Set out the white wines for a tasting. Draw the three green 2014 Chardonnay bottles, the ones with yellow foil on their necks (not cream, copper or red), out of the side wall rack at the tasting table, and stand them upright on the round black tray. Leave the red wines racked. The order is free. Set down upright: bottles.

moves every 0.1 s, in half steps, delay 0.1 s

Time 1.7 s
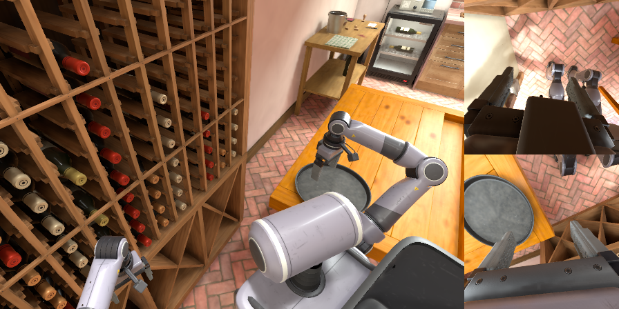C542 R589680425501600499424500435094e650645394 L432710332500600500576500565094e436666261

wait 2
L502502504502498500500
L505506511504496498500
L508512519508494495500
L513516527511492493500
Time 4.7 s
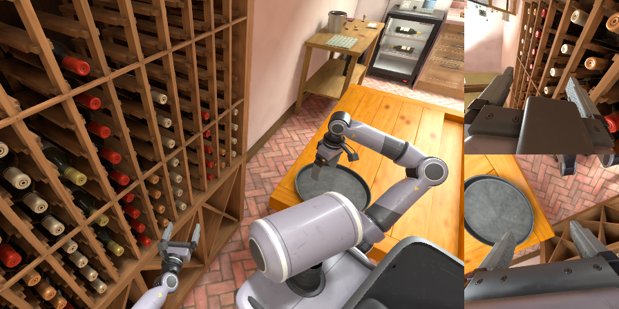C542 R589680425501600499424500435094e650645394 L460716391508501600402517508094e430692273

L449512473520458427500e502530502
L448516466523460431500e504532500
L449522459523460435500e504532500
L451526453524460441500e504530502
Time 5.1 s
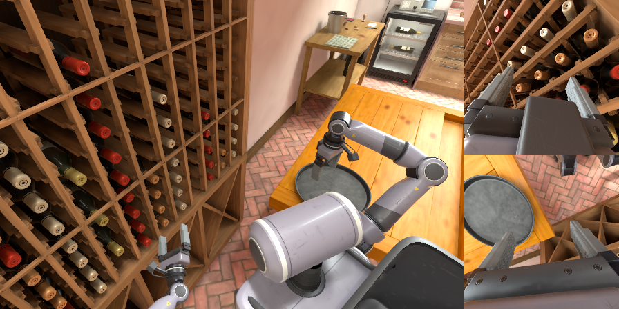C542 R589680425501600499424500435094e650645394 L450719384475490596425565487094e430699273

L454530449522460445500e502524500
L458532444523462451500e504524500
L463532442521464455500e506524497
L467532441520466462500e506524497
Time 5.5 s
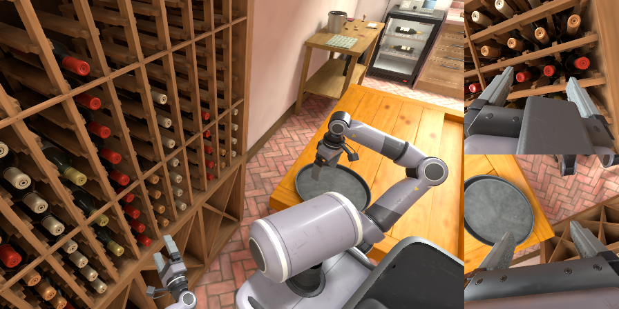C542 R589680425501600499424500435094e650645394 L440725373446491584460590484094e431705273

L472530443520468466500e506522497
L478528444519470472500e506522495
L482522448515472476500e504514500
L487520453514476480500
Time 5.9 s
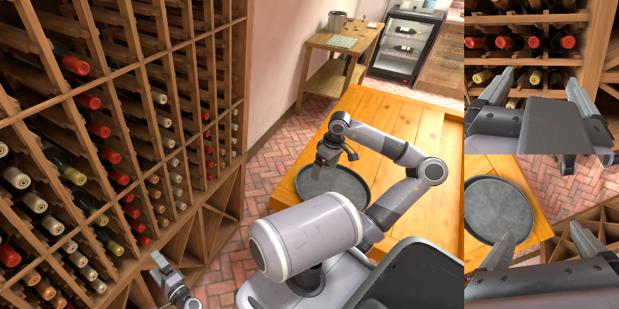C542 R589680425501600499424500435094e650645394 L435731361427495568485599491094e432709272

L489518459512478485500
L492516465511482487500
L495512472507486489500
L496508480505490493500
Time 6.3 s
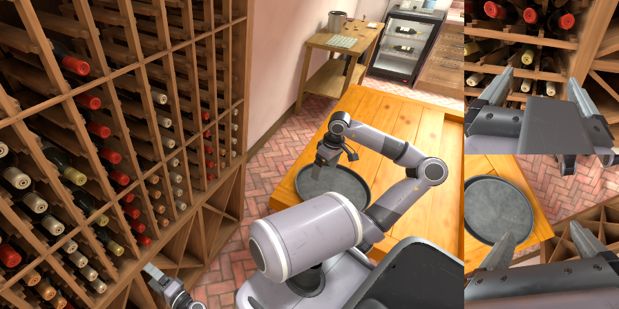C542 R589680425501600499424500435094e650645394 L433735353418499557498600498094e433712271

L497504490
L500502496
hold
hold
hold
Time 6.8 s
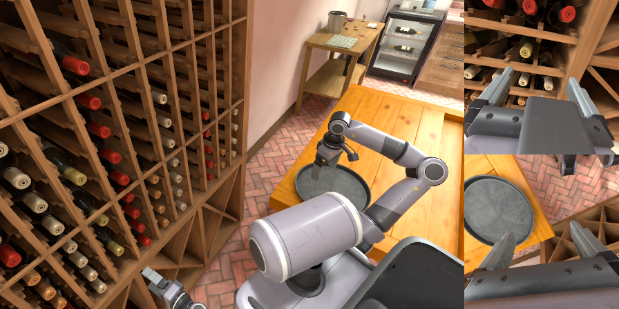C542 R589680425501600499424500435094e650645394 L433735351416500554500600500094e434713270

R500496500 L500496500e499492506
R500486500e500488502 L500486500e497482506
R500472500e500472502 L500470502e498468504
R500458500e500458500 L500456500e500458500
R500446500e498450498 L500446500e500452498
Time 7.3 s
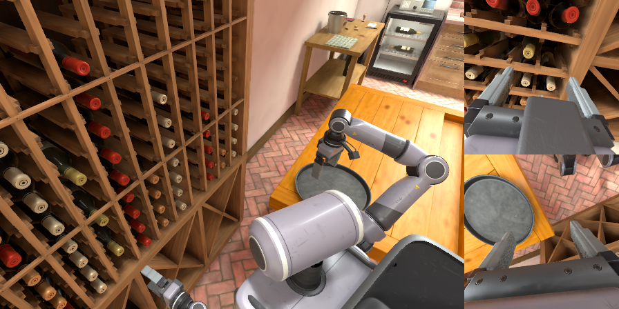C542 R589677425501600499424500435094e650643394 L433732351416500554500600500094e433710271

R500448500e498452498 L500448500e500454498
R500454500e498456500 L500454500e500456500
R500458500e500458500 L500458500e500458500
R500458500e500458500 L500460500e500458500
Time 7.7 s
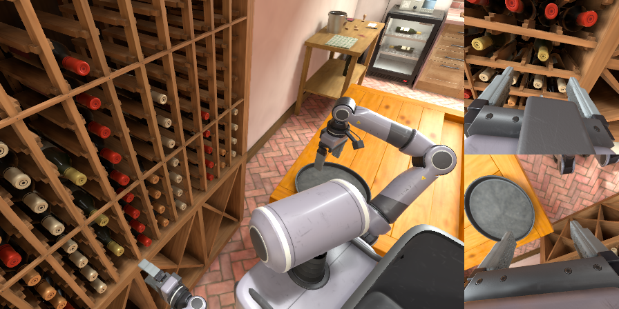C542 R589666425501600499424500435094e649632394 L433721351416500554500600500094e433700271

R500458500e500458500 L500460500e500458500
R500462500e502460502 L500462500e500460502
R500472500e504464504 L500472500e500464504
L500488500
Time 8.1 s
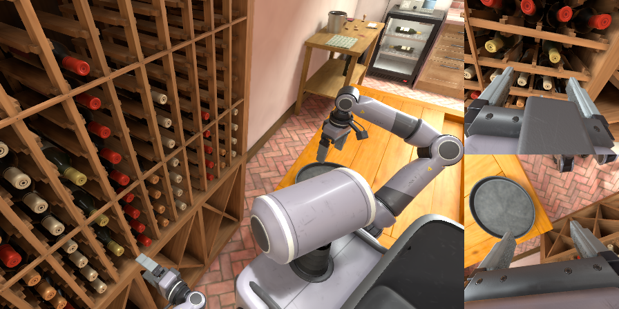C542 R589657425501600499424500435094e650624394 L433713351416500554500600500094e433691271

R500498500 L500498500
hold
hold
hold
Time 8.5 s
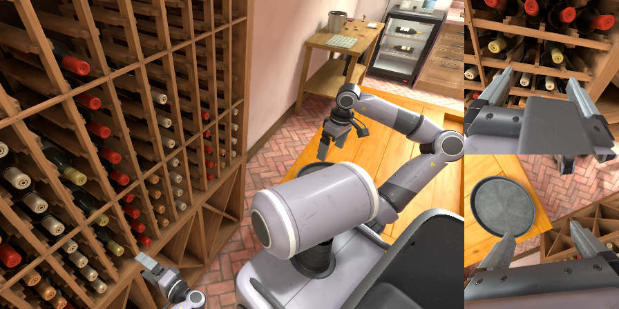C542 R589656425501600499424500435094e650621394 L433711351416500554500600500094e433688271

L485506508500500500460
L468516520500500500460
L444530536500500500460
L425540549500500498461
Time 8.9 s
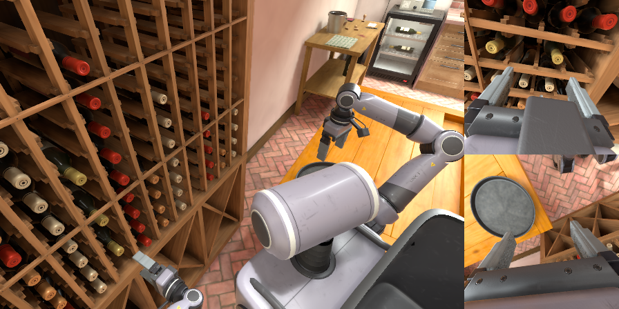C542 R589656425501600499424500435094e650621394 L429713353416500554500600500083e433688271

L415544554e497500527
L413542554e498500532
L417528551500500500500e498500532
L421512549e497496530
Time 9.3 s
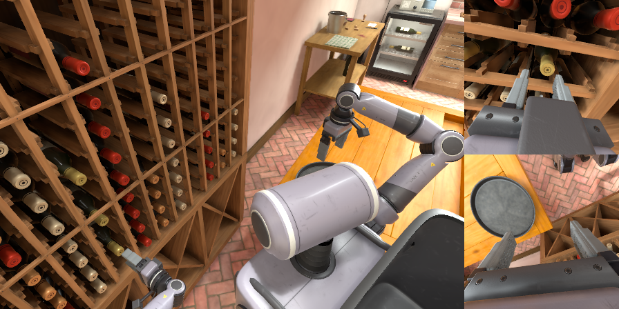C542 R589656425501600500424500435094e650621394 L413722364416500554500600500044e433689276

L429502546
L438498541
L455500529
L472500519
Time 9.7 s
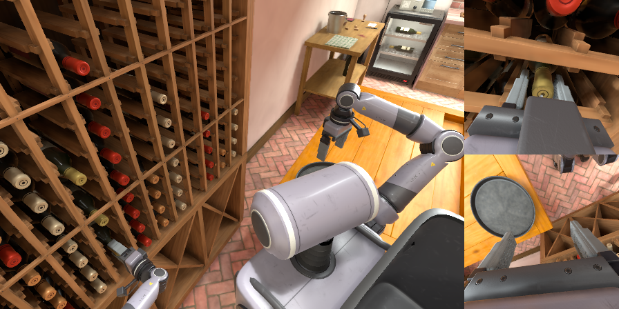C542 R589656425501600500424500435094e650621394 L398723373416500554500600500044e432688282

L487500508
hold
L500500500
hold
L500498500500500500474
hold
